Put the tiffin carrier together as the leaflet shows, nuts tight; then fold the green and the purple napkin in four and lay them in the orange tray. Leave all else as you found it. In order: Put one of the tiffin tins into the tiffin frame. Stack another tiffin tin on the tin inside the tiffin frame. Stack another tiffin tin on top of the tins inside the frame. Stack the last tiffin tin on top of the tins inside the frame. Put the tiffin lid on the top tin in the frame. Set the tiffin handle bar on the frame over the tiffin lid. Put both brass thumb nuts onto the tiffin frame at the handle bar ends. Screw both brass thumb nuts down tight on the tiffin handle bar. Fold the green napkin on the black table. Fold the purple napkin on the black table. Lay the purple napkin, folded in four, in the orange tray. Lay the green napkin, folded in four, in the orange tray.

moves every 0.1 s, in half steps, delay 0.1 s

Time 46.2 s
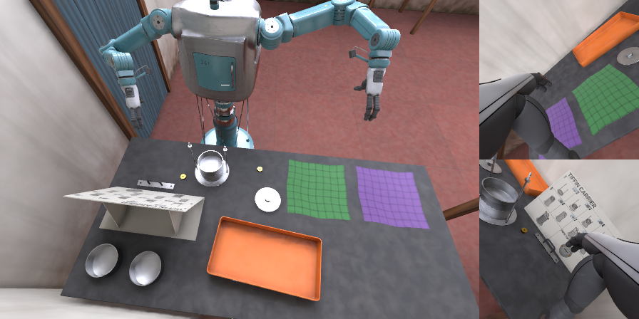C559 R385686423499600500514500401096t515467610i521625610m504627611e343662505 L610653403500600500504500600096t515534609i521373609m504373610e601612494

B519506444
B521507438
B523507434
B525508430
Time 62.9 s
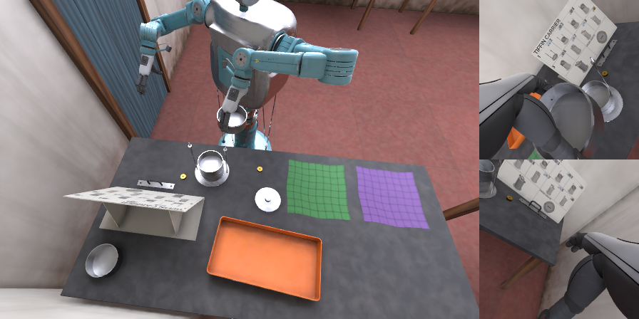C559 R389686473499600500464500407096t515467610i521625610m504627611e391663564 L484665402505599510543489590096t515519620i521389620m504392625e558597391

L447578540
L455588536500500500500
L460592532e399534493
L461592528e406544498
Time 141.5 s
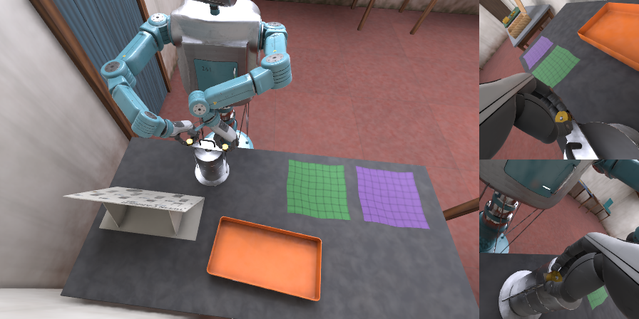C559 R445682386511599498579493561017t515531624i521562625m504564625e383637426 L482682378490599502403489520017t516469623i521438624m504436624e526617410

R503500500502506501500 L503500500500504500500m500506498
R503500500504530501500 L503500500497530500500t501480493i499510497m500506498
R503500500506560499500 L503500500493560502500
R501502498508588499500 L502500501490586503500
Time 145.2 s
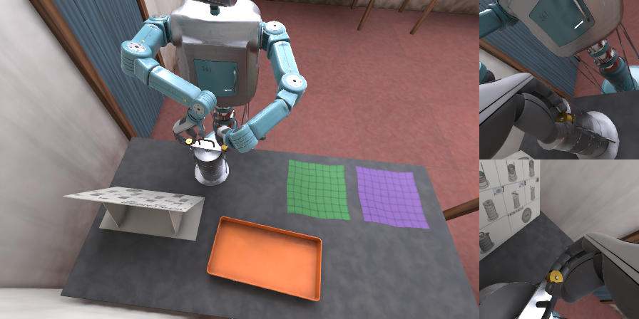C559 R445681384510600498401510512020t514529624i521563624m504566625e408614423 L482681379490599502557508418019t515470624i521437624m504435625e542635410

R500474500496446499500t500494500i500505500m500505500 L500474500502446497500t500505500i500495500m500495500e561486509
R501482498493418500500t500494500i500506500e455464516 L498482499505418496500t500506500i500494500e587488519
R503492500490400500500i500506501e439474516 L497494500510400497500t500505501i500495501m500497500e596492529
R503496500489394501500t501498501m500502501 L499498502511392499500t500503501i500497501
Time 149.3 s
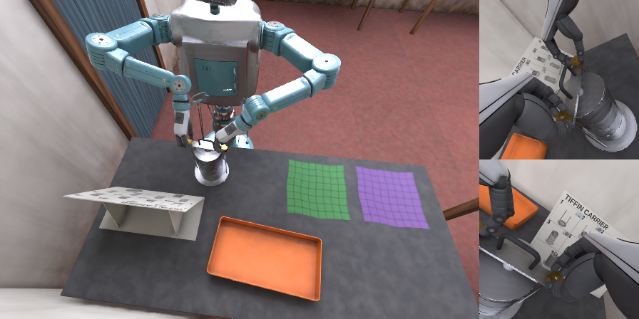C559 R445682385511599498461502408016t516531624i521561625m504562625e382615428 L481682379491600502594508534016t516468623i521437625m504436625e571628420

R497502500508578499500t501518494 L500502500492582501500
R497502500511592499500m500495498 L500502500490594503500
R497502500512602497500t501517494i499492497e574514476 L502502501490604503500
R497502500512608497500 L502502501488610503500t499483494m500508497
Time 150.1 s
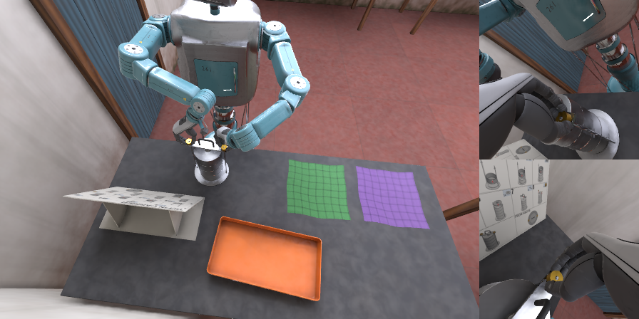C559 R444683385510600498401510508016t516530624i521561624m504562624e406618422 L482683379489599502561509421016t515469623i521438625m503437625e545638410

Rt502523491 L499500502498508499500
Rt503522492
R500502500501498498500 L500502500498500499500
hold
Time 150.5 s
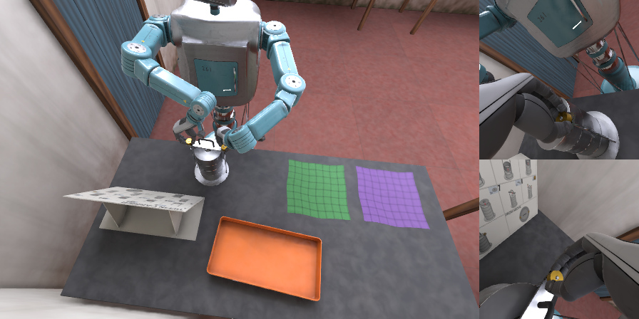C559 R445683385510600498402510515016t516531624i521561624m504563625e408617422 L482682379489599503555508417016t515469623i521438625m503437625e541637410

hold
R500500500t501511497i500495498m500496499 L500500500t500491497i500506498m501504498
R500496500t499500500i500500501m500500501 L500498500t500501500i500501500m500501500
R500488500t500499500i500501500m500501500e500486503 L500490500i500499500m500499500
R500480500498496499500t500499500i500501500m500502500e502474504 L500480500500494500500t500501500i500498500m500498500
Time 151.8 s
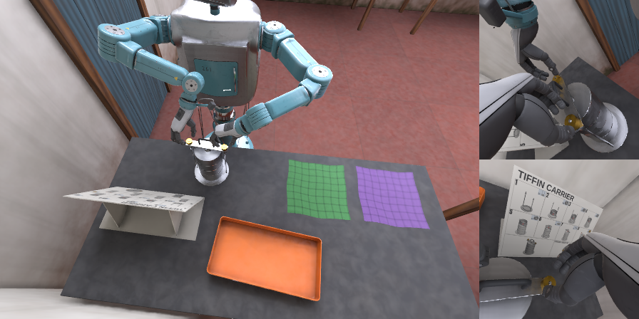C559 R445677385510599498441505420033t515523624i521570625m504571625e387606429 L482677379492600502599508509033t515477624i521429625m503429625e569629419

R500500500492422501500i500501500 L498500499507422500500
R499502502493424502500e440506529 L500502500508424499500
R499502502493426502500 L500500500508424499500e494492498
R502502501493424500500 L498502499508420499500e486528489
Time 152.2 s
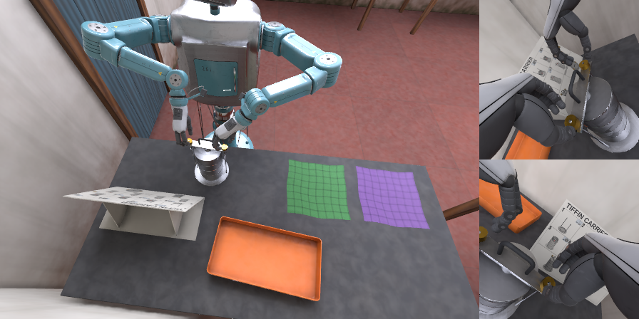C559 R445677385510600499488500401034t516522624i521571625m504571625e377607433 L481677379491600502582506557034t515478624i521429625m504429625e571623421

R502506501492416501500 L498506496508414499500
R499510502492412501500 L499510494508410499500
R499514502492420501500e478506516 L500512497507418500500
R500516500493432500500e491506505 L500514497506430499500
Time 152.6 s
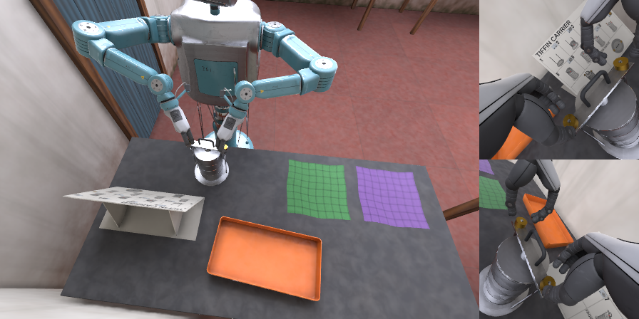C559 R445678386509600499553494416034t516522624i521571625m504571625e366610439 L481678379490599503527500596034t515478624i521429625m504429625e564626416

R501510498494452501500 L501512498504452498500
R500504497497478500500
R500502500
L502500501500500500500
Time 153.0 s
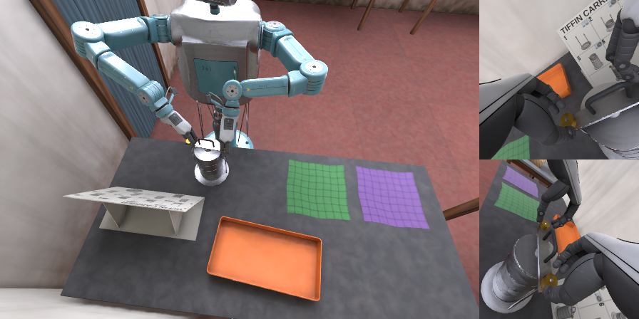C559 R445680385510600498575492434034t516522624i521571625m504571625e365612439 L481680378490599502499498600034t515478624i521429625m504429625e559626414

L500500500
hold
hold
R499506502t500503500i500497500m500497500 L499506502t500497500i500502500m500503500
R499512504498500499500t500508500i500492500m500492500 L498512503t500492500i500508500m500509500
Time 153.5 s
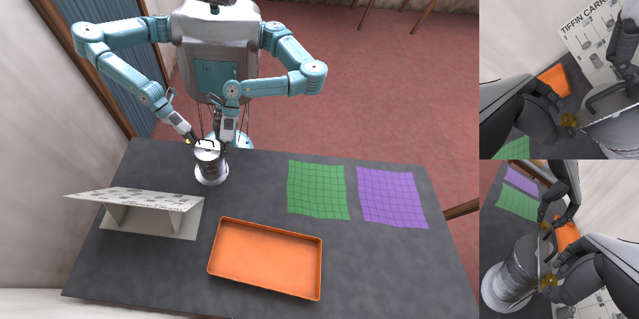C559 R445680385510600498574492434034t516522624i521571625m504571625e365612439 L481680378490599502499498600034t515478624i521429625m504429625e558626414

R498512503t500502500i500499500m500500501 L498514503t500498500i500501500m500501500
R499510502t500508498i499496499m500499499 L499510502t500491498i500505499m500502499
Rt501515495i499493497m500498498 L500504500502500501500t500497500i500503500m500504500
Rt502521493i499488496m500494497 Lt500501500m500504500
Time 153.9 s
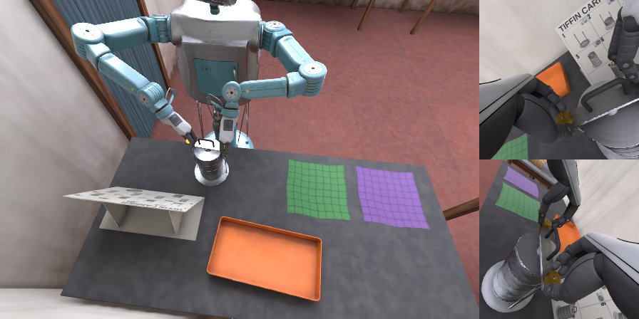C559 R445682386510599498574491434024t516528624i521566625m504568625e364613440 L481683379490599502499498600022t515471624i521435625m504433625e558628414

Rt502518494 Lt500504501i500498501m500501501
Rt501517495i500489497m500495499 Lt501492498i500504499m500501499
Lt501483496i500510497m500504498
R501498498500504500500t501518495i500488497 L500500500500504500500t502481494i500512496m500505497
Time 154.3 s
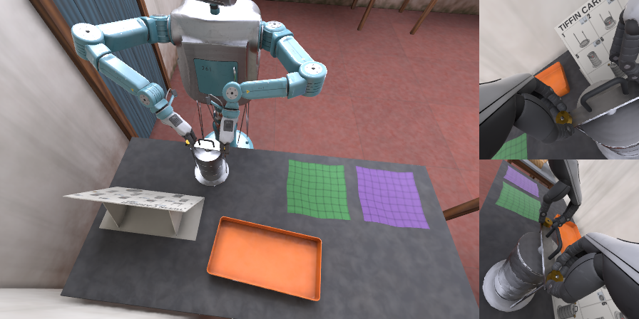C559 R445683386510599498574491434017t516532623i521564624m504565624e364613439 L481683379489599503499497600020t515471624i521436625m504435625e558628414

R502500501504526501500t501519494m501494499e498506499 L501500498497526500500t501487496i500508497m500505498
R501500498506548499500i499487496 L501500498494548501500t501486496i499508497m500506498
R501502498508570499500t503519494m500492498e515502487 L501500498492568501500t501484495i499509497m500507498
R500502497508586499500 L500500500492586501500t500482494i499510497
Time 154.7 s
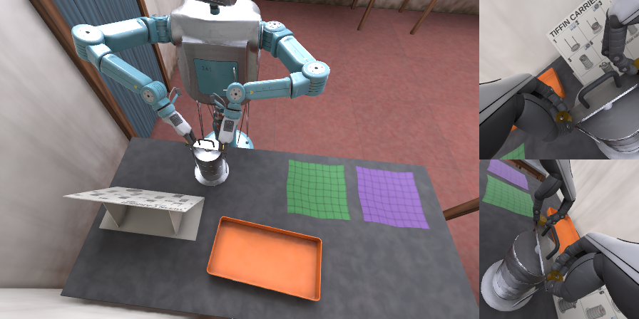C559 R445682386510599499556493418017t514532623i521563624m505565625e366614438 L481683379490599503523499597017t517469624i521438624m504436625e565628417

R498500496507590498500 L502500501490590503500t500479493i499512496m501508497e543492523
R498500496507584498500e547498468 L502500501492584504500e525492514
R497502498508580499500 L500500500493578502500i499513496
R497502498508578499500 L501500498493576502500
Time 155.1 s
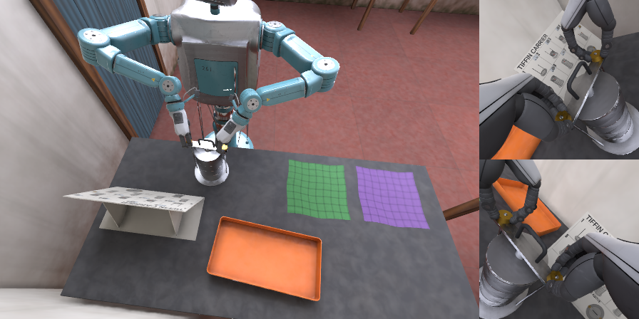C559 R445682386510599498504497400016t515532624i521563624m504564625e372614434 L481683379491600503571504570016t517468623i521438625m504436625e571627420

R496502499508576499500e558494471 L501500498490576503500
R496502499508576499500 L500500500490578503500e483558492
R496502499510584497500t502521492m501494498 L500500500490586503500e464574485
R497502500510598497500 L502502501490598503500t499482493
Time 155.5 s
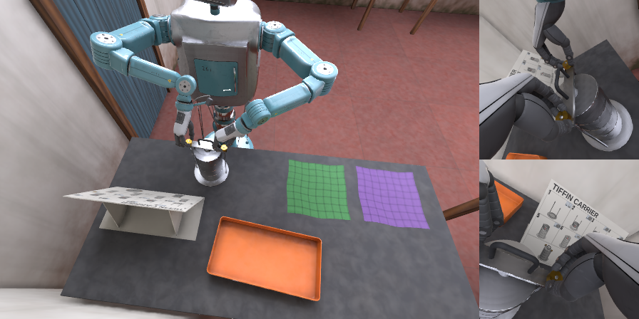C559 R445682385510599498443504418016t516531624i521562624m504563624e389614426 L481683379491600502599508514016t517467623i521437625m504436625e567638418

R496502502511606499500 L502502501488608503500
R496502502512608497500e569524480 L500502503488610503500
R498502503512600497500e558518487 L500500503490602503500
R498502503510584497500e552498495 L500500503492586501500e413480478
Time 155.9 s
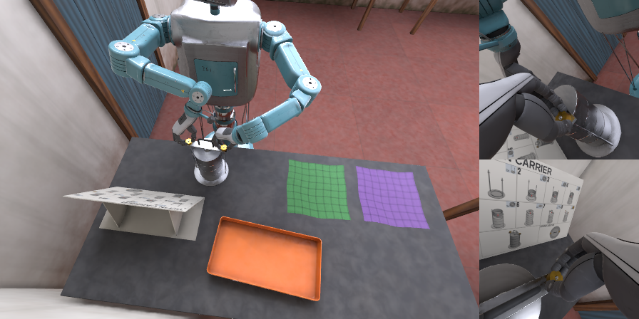C559 R444682385510599498404509472016t516531624i521562624m504563624e400617423 L482683379490600502585509448015t516467623i521438625m504436625e554641413

R500502503506556499500 L500502503493558500500
R502502501501524498500e516494499 L500500500496526499500
hold
R501502498
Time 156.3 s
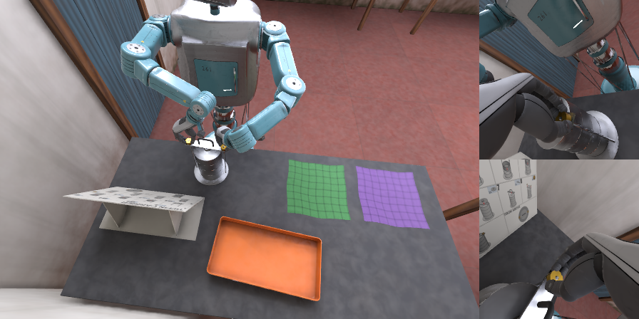C559 R444682385510600498402510515016t516532624i521562624m504563625e408616422 L482683379490599502555508417015t516468623i521439625m504436625e541638410

hold
Rt501520493i500490497 Lt499482494i500511496
R501500498t500510497i500495499m500497499 L500500500t499491497i500505498m500504498
Rt500499500i499500500m500500501 L500498500t500501500i499500500m500499500
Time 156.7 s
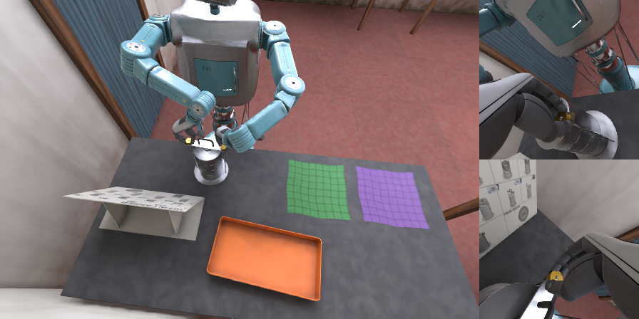C559 R444682385510600498402510515016t516532624i521562624m504563625e408616422 L482683379490600502555507417016t516468623i521439625m504436625e541638410

R501494498i500501500m500501500 L500492500i499499500
R501484498t500499500i500501500m500501500e503482502 L500484500t500501500i500498500m500499500
R501476498498482499500t500498500i500501500m500502499 L500476500500482500500t500501500i500498500m500498500
R503472500496454499500t500496500i500503500m500503499e482456514 L500472500503454500500t500503500i500497500m500496500
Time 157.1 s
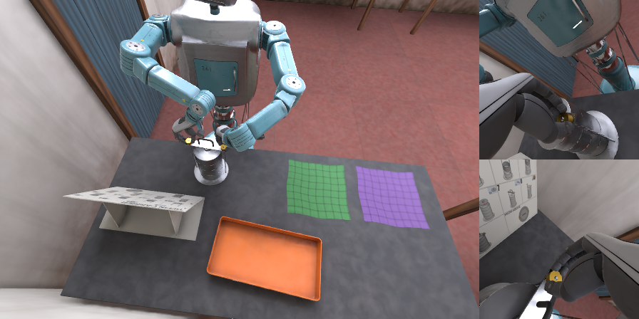C559 R444680385510599498401511513020t516530624i521564624m504566625e407613423 L481680380490600502556507418020t516470624i521437625m504435625e543637410

R500478500492426501500t500493500i500506500m500505500e467452517 L501478498508426499500t500506500i500494500m500495500
R500490500490404503500t499494500e447472517 L500490500511404499500t500506501i500494501m500496500e596498526
R501498498489394501500i500504501e431486517 L498498499511392499500e600494534
R503500500489392501500 L498500499511390499500i501498500
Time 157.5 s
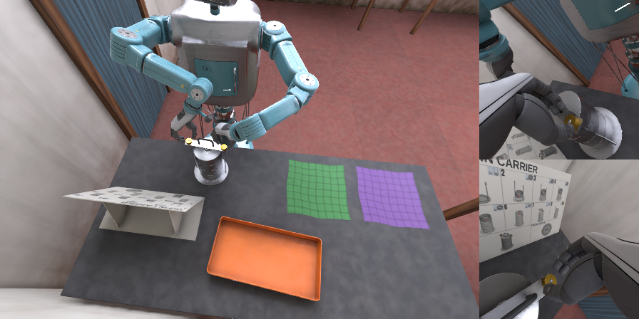C559 R445677385510599499411509456031t516523624i521569625m504570625e397607426 L482677379491600501592509463031t516476624i521430626m504429625e561636415

R502498501489398501500 L497500500510398500500t500501500
R502500501492410501500e428498528 L497500500508410499500e547466524
R500500500492418501500 L498498499508416499500
R500500500492420501500m500501500 L498500499510418500500
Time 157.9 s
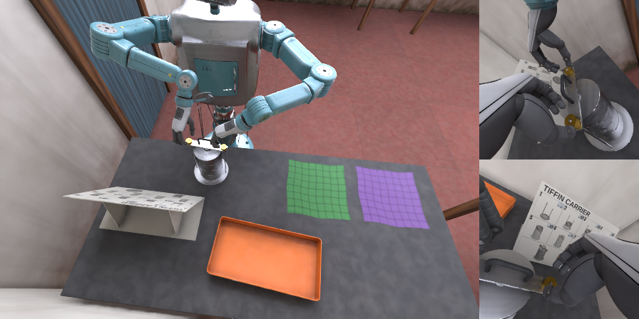C559 R445677385510599499463503407033t515523624i521571625m504571625e381606431 L481677379492600502594507533033t515477624i521429625m504429626e571630420

R502500501492420501500e437510532 L500502500510420500500e502500501
R500502503492418501500 L498502499508418499500e486524492
R500506500492414501500 L500506497508412499500
R499512502493412502500 L499508494508408499500
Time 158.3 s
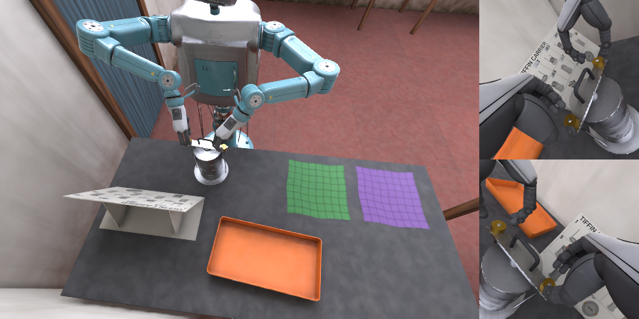C559 R445677386510599499522496403034t515522624i521571625m504571625e369609438 L481677379491600503558503581033t515477624i521429625m504429626e569632419

R499514502493420502500 L500512497507418498500
R500514500493430500500e490506507 L500516497507430498500
R501512498493450500500e493510502 L501514498506450499500
R500506497496476499500e498508499 L501506498503474500500
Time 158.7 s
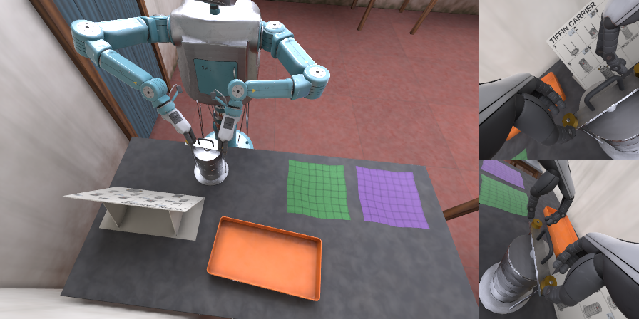C559 R445680386510600499570492429034t515522624i521571625m504572625e365611440 L481680379490599503506498600033t515477624i521429625m504429626e559633414

hold
hold
hold
R500500500
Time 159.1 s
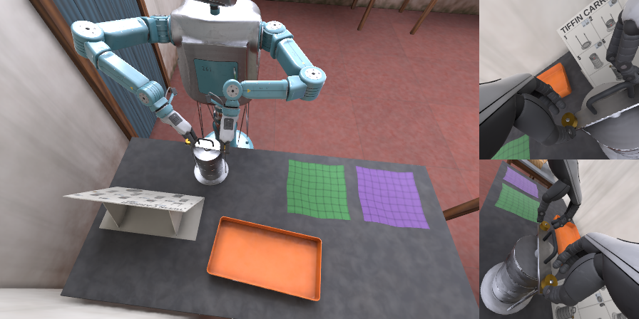C559 R445680386510599499574491433034t515522624i521571625m504572625e365611440 L481680378490599503499497600033t515477624i521429625m504429626e559633414

Rt500502500i500497500m500498500 L499502502t500497500i500502500m500503500
R498504503499500502500t500507500i500495500m500492500 L496508502t500492500i500508500m500505500
R495510506t500510500i500495500m500490500 L495514504t500490500i500510500m500505500
R496512505t500498500i500494500m500496500 L496512502t500496500i500505500m500506500
R500510503i500494500m500496500 L498508499t500502500i499500500m500506500
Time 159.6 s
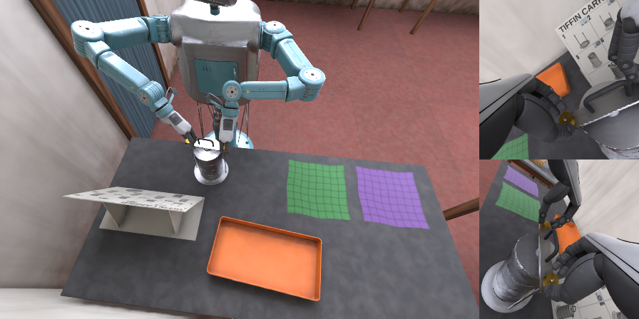C559 R445681386509600498574492434024t515526624i521567626m504565625e365611440 L480682379490599503499497600022t515472624i522436625m504433626e558634414

R503506500t501505499i500497499m500499500 L501506498t500496499i499504499m500501499
Rt501516496i500493497m500496498 Lt501486496i499509497m500501498
Rt502524493i500489495m500494497 Lt502480494i500512496m500502498
R500500500498500499500t502523493i500487495 Lt501489497i500507498m500501500
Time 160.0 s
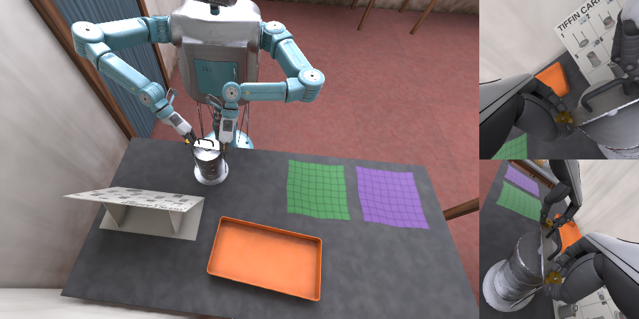C559 R445683387509600498574492433020t515528624i521562625m504562625e365612440 L480683379490599503499497600019t515471624i521437625m504436625e558634414

Rt502521494m501493498 Lt501488497i499508498m500502500
R500500500500504500500 L501500498497504500500t501486496i499509497m500503499
R500500500503524500500e498508499 L501500498496526502500t502485496i499511497
R501500498506548499500m500493497 L500500500496550502500t502483495m500504499
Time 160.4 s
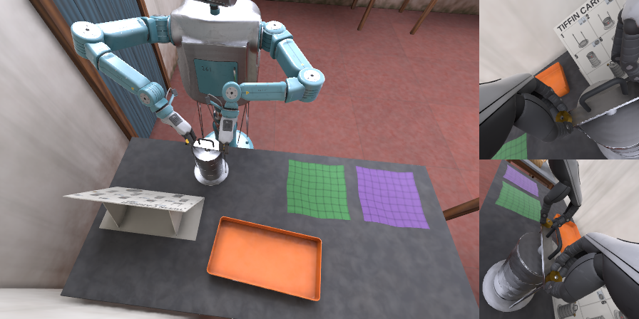C559 R445683387510600498572492431017t515530624i522562624m505562625e364612440 L480683379490599502503498600018t515470624i521438625m504436625e560634415

R501502498508570499500t502519494 L500500500494570501500t501481494i499513496m501505499
R500500497508586499500t502513496i498492497m500494497e527504478 L500502500492584501500t501479493i499515495m501506498e552496525
R498500496507592498500t502514496 L502502501490590503500t501478492i499516494e547486524
R498500496508588496500t502516495i499490497m500493497 L502502501490588503500t501479492i499515494
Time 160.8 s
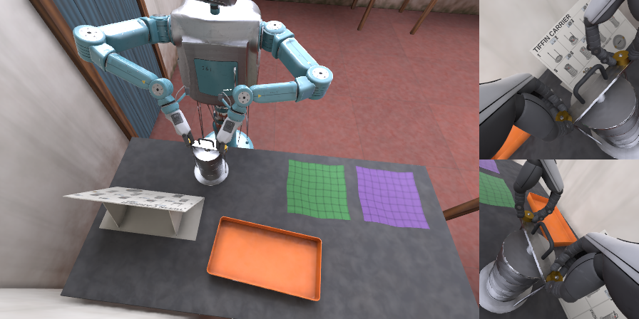C559 R445683386509600498527496404017t515530624i521561624m504562625e370614435 L480683379491600502554503584016t516469624i521438625m504437625e570633420

R497500498508584496500t502520493i499488496m500493497e560494465 L502502501493584502500t500480493
R497500498508582499500t501516495i500491497m500494498 L500502500493580502500
R497500498508580499500t501513496i499493498m500495499 L500500500490578503500
R496500499508580499500e565500472 L500500500490580503500e476544489
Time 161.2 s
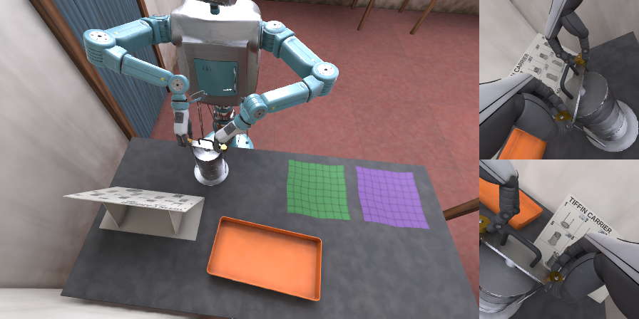C559 R445683386510599498466502406017t515530624i521561624m504562624e382613429 L481683380491600503592508538016t516468624i521438625m504436625e570635420

R496500499511590499500m501495498 L500502500490592503500
R496500499511602499500t501514496 L502502501490604503500
R497502500511608499500t501515495e570518478 L503502500488610503500
R499502502511606499500t501518494i500492497m500494498 L502502501488610503500
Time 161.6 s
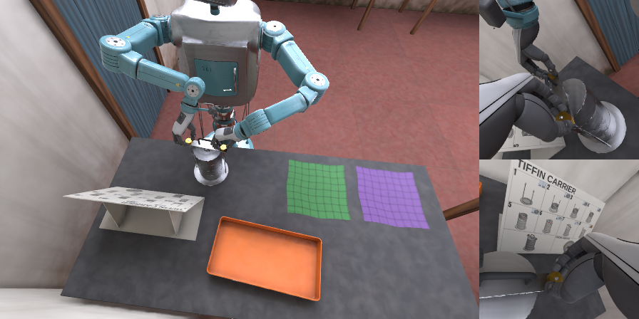C559 R444683385510599498414508450017t516529624i521560624m504562624e397616423 L481683379490600502595510470016t516468624i521438625m504436625e557642414

R499500502510594497500t501520494i500490497e554512489 L502502501490598503500
R499502502508576499500t502521493i500490496m500492497e546496495 L499502502492580501500t500480493m500508497
R502500501504546498500 L499500502494548501500
R502500501t502520493
